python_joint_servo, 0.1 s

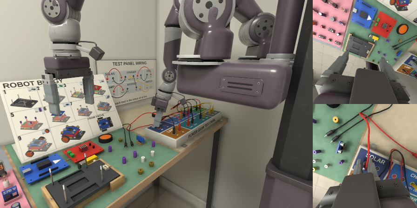R joints -39 42 42 92 -1 -10 1, 349 45 67, 18 15 -97, 63 -78 0, 19. L joints 41 2 54 94 0 30 -23, 309 401 233, 1 0 -100, 30 -95 0, 94. Torso joints 829. Base. Camera -158 550 358, 68 -68 -27, -70 -71 1
right.servo_j([-0.679, 0.728, 0.741, 1.612, -0.014, -0.174, 0.017])
right.gripper.move(0.019)
left.servo_j([0.707, 0.034, 0.934, 1.636, 0.005, 0.530, -0.406])
left.gripper.move(0.094)
torso.move(0.829)
base.move(0.000, 0.000, 0.000)

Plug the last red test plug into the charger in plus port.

right.servo_j([-0.673, 0.656, 0.730, 1.664, -0.026, -0.144, 0.023])
